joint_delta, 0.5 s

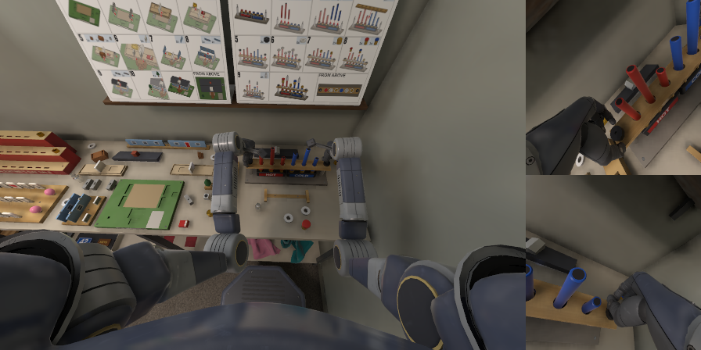R joints 12 25 -13 87 -5 -75 17, 582 -249 109, 1 0 -100, 96 -29 1, 0, tips 26 57 113, 17 57 124, 7 45 63, -10 43 56, -22 42 51. L joints -42 34 43 83 -12 -72 -19, 577 76 110, 0 0 -100, -96 27 0, 22, tips 15 -20 124, 15 -72 125, 6 -43 68, -10 -42 60, -21 -39 55. Torso joints 651. Base. Camera 111 3 700, 55 2 -83, 3 -100 0

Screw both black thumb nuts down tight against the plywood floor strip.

R504494502510499490494500t491477509i500499500m500501497r500501498l500501498 L494497499508498496505499t500499500i500500500m500500505r501502504l500500504 B500500500
